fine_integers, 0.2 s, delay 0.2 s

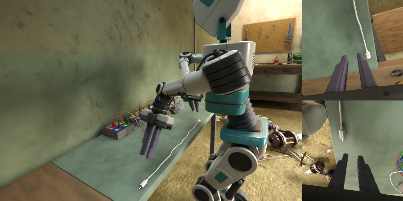R 244 -77 80, 1 -55 -84, 99 -8 6, 22. L 239 502 81, 13 44 -89, -99 15 -7, 22. Base. Camera -111 942 450, 55 -79 -27, -83 -56 -7
24428,-7676,8025,19706,17829,-5233,2237,23861,50231,8125,-17832,20441,3552,2237,0,0,0

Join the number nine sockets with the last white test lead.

21611,-5211,6208,18184,17822,-6849,2237,20260,55480,6128,-16203,20651,4910,2237,2,1,3
